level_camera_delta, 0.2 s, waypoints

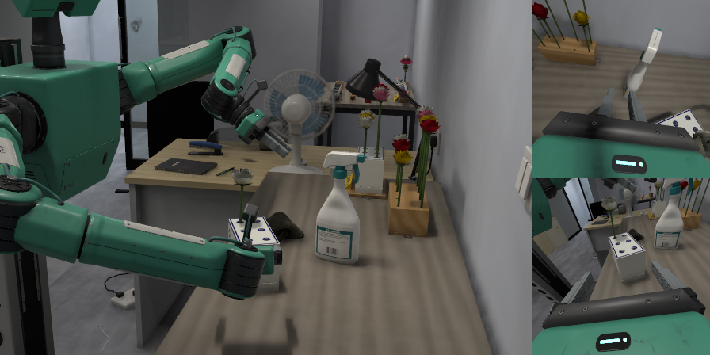R -35 492 1144, 1 25 97, 100 -2 -1, 110. L 50 384 1519, 78 59 -20, -25 1 -97, 26. Base. Camera 630, 0 29 96, 100 -1 0

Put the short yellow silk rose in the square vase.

R500500500 L587511539500496499500 B500501501
